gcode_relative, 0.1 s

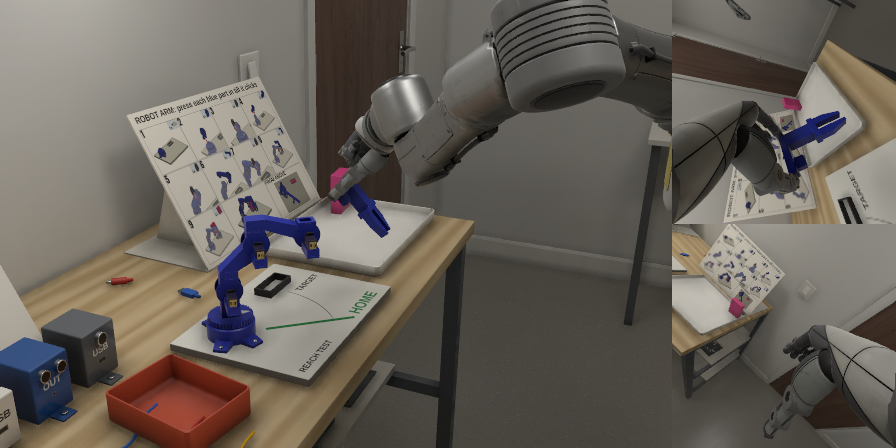R 498 -361 302, 0 0 -100, 96 29 1, 104, tips 9 -10 133, 25 112 135, 6 113 135, -11 113 131. L 583 285 178, 63 7 -78, -25 96 -11, 38, tips 13 -14 134, 16 -88 135, 7 -49 67, -12 -47 60. Camera 52 1268 545, 45 -81 -36, -87 -48 0

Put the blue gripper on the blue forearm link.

T2 G91 G1 X-3.0 Y8.9 Z3.4 A1.1 B-2.1 C-3.5 S23.0
